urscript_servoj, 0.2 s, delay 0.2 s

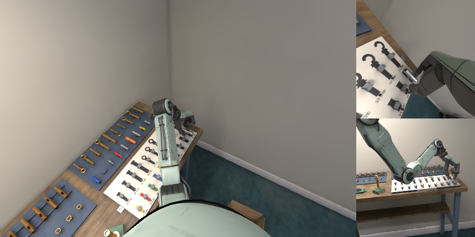R joints -24 24 94 -33 -99 20, 638 128 63, -16 -31 -94, 97 -24 -9, 13, tips 19 34 149, 21 78 150, 8 53 90, -13 48 80. Torso joints 663. Base. Camera 105 20 790, 63 18 -76, 27 -96 0
servoj([-0.4200, 0.4155, 1.6377, -0.5813, -1.7215, 0.3493])
rq_move(227)
set_thumb([0.019, 0.034, 0.149])
set_index([0.021, 0.078, 0.150])
set_middle([0.008, 0.053, 0.090])
set_ring([-0.013, 0.048, 0.080])
set_torso([0.663])
set_base([0.000, 0.000, 0.0000])

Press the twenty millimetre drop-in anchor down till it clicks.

servoj([-0.4133, 0.4026, 1.5998, -0.5778, -1.6804, 0.3706])
rq_move(226)
set_index([0.020, 0.080, 0.150])
set_middle([0.008, 0.053, 0.089])
set_ring([-0.013, 0.049, 0.080])
